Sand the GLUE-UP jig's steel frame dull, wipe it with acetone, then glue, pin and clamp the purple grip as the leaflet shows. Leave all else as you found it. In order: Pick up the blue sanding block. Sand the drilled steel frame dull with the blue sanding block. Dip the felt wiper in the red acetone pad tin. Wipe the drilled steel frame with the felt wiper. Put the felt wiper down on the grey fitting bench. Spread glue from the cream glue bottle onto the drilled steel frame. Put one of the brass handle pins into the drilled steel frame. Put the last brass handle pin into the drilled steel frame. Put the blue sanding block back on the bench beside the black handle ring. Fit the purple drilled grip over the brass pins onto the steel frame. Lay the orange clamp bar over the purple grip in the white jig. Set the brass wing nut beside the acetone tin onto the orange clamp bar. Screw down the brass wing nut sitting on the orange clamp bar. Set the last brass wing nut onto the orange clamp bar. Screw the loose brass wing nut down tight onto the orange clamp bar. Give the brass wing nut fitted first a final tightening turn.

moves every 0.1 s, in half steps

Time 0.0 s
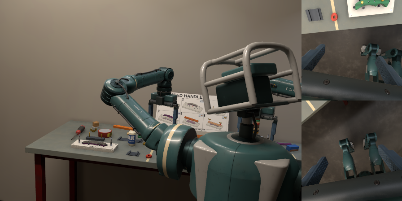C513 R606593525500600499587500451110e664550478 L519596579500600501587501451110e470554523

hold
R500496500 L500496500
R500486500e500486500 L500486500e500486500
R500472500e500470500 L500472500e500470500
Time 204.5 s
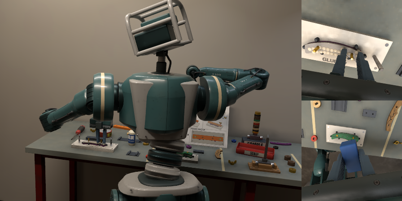C513 R553596603500600500598500518029e628544592 L442641623500600500599500483023e399596563

L500440498
L500432500e491466515
L500438500e489456517
L500464498e491468510
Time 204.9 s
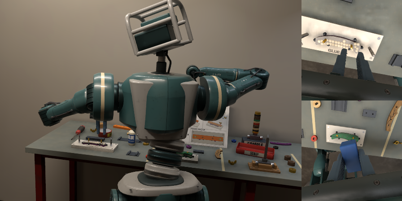C513 R553596603500600500598500518029e627544592 L442627623500600500599500484023e397589566

L500490498
hold
hold
B500499501
B498495505
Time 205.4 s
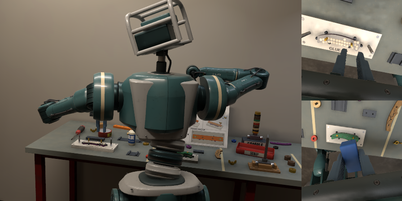C513 R553596603500600500598500518029e628544592 L442626623500600500599500484023e397588566

B496489510
B494484515
B493479518
B492474523
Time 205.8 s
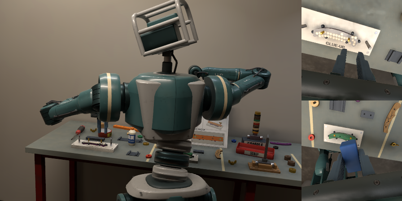C513 R556596603500600500598500522029e631544596 L444626619500600500599500487023e402588560

B491470526
B490468529
B489466530
B489465531
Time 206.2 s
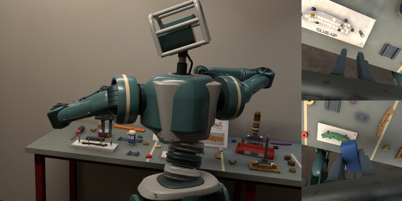C513 R564596605500600500595500531029e639544604 L452626611500600500600500497023e414588548

B489465532
B489466531
B489467530
B490469527
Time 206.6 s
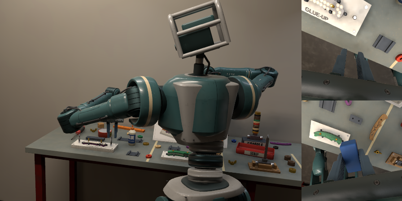C513 R572596608500600500592500540029e647544614 L459626602500600500600500506023e428588537

B491473524
B493478521
B494482517
B496487512
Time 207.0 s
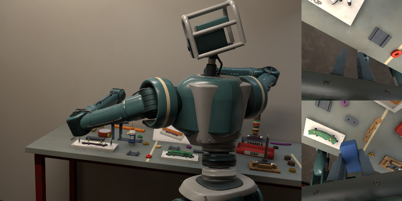C513 R577596610500600500589500546029e651544621 L465626597500600500599500513023e438588529

B498492507
hold
hold
hold
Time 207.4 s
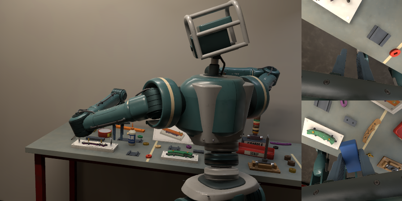C513 R578596611500600500588500547029e652544623 L466626596500600500599500514023e440588528

hold
hold
R541500513500514500500
R585500525500530500500
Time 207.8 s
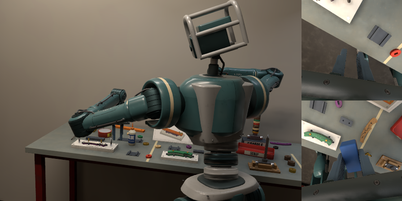C513 R584596613500600500592500540029e656545620 L466626596500600500599500514023e440588528

R606500528500538500500
R614500531500540500500
R616500533500540498500
R618500533500542498500
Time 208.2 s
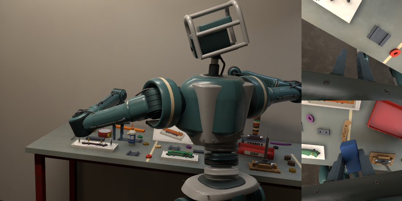C513 R609596619499600500599501511029e677558599 L466626596500600500599500514023e440588528

R616502533500542498500e544556406
R618504533500542498500e533544410
R618510533500542498500e527518411
R616518533500542498500e521486419
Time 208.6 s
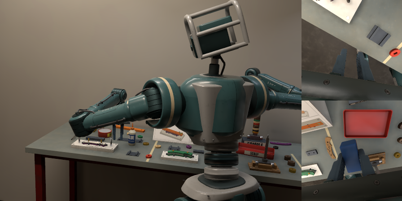C513 R635598627499600500598501478029e685567578 L466626596500600500599500514023e440588528

R614528535500544498500e516468429
R612536535500544498500e512466441
R610546533502542498500
R606554532502542498500
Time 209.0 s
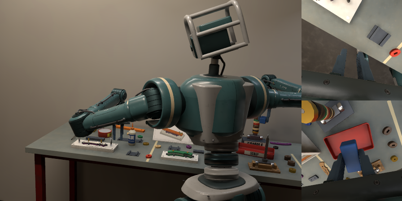C513 R659607634500600500585500448029e687561565 L466626596500600500599500514023e440588528

R602560530500542500500
R600564530500542500500e498502498
R600566530502542498500e499504510
R598564532502542498500e497504520
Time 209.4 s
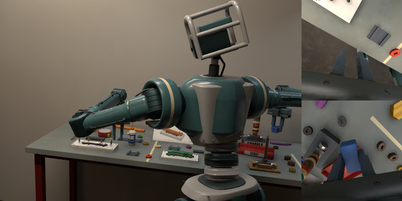C513 R681621640499600499564500423029e688561565 L466626596500600500599500514023e440588528

R600564530500542498500e496508530
R598564532500540498500
R598566530502540498500
R589566527502538500500
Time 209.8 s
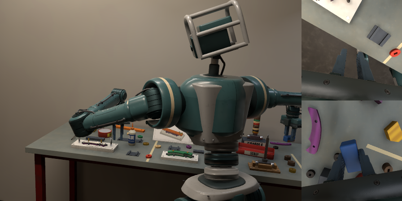C513 R703635646499600499538500407029e686562574 L466626596500600500599500514023e440588528

R561564520502526500500
R529560514502512498500
R510548507
R502532502
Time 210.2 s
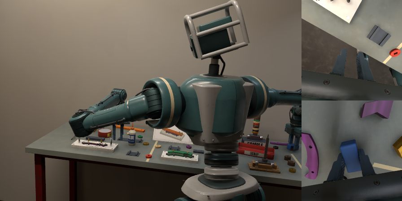C513 R709647648500600500529500404029e684563583 L466626596500600500599500514023e440588528

R500516500
hold
hold
R500504500498500502518
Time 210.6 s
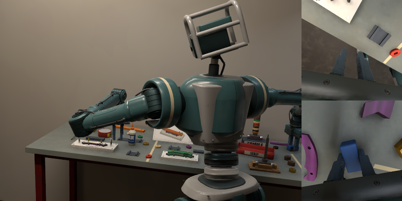C513 R709648648500600500529500404030e684563584 L466626596500600500599500514023e440588528

hold
R500504502500500500500
hold
hold
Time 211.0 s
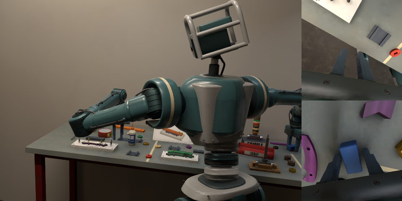C513 R709649648500600500529500404047e684563584 L466626596500600500599500514023e440588528

hold
R500470500e505504482
R498442506500506500521
R486442529500530500500
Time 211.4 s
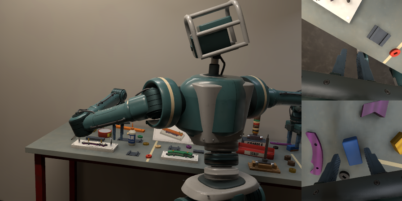C513 R709641649500600500524500403057e684563582 L466626596500600500599500514023e440588528

R475454555500550500500
R470464564500556500500
R473474556500552500500
R484488533500530500500
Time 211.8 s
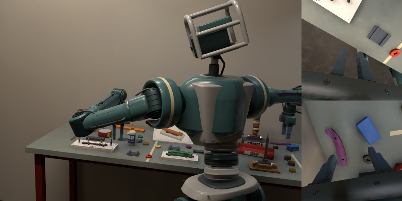C513 R702634662500600500486500401068e681561591 L466626596500600500599500514023e440588528

hold
hold
hold
R504526506500500500500
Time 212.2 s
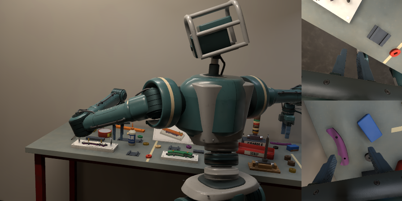C513 R702634662500600500484500401068e680561592 L466626596500600500599500514023e440588528

R503550514
R503552516
R503546512500502500500
R503540510
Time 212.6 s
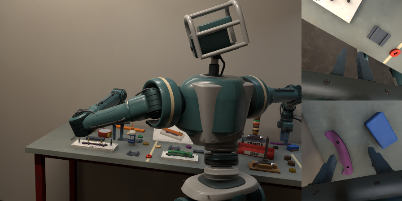C513 R703646665500600500483500401068e676562601 L466626596500600500599500514023e440588528

R503536512
R502522508
hold
hold
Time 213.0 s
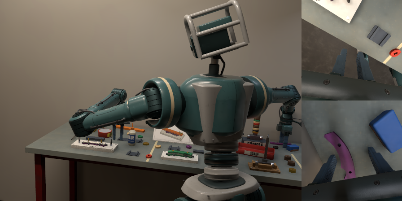C513 R704649667500600500483500401068e673564605 L466626596500600500599500514023e440588528

R500500500502500500460
R500500500502500500460
R500500500500500500460
hold
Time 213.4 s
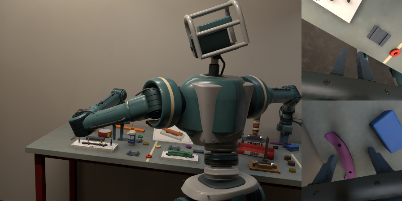C513 R704649667500600500483500401068e673563605 L466626596500600500599500514023e440588528

hold
hold
R500500500500500500460
R500500500500500500462
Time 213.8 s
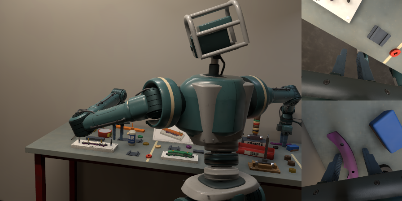C513 R704649667500600500483500401041e673564605 L466626596500600500599500514023e440588528

hold
hold
hold
hold
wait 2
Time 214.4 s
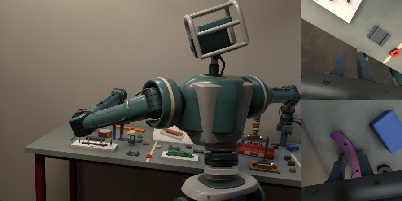C513 R704649667500600500483500401026e673564605 L466626596500600500599500514023e440588528

R500470498
R497440490
R484430463498500502500
R472432436
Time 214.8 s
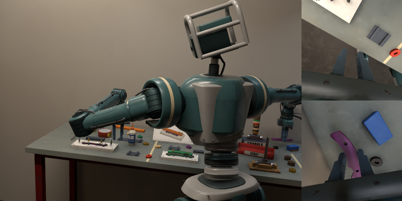C513 R702639663500600500484500401026e679561595 L466626596500600500599500514023e440588528

R461436421500500500500e545510379
R451440415
R433450418
R416462423498500500500
